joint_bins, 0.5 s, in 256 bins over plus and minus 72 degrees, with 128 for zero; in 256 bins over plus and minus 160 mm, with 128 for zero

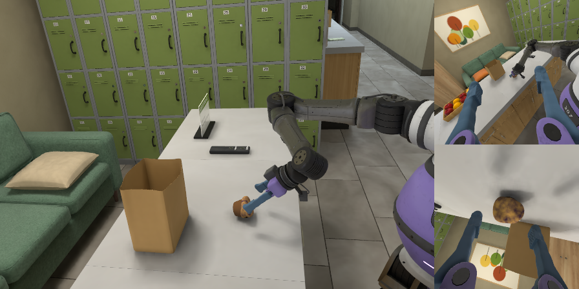R joints 87 65 -96 126 -137 109 -65, 448 -418 78, 35 -65 -68, 86 50 -4, 89. L joints 74 33 -14 119 -73 74 1, 357 99 461, 14 -98 -17, -99 -12 -9, 100. Torso joints 194. Camera 985 226 656, -49 -76 -43, -81 58 -8

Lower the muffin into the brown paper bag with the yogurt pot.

120 129 123 120 119 116 128 226 128 128 128 128 128 128 128 255 128
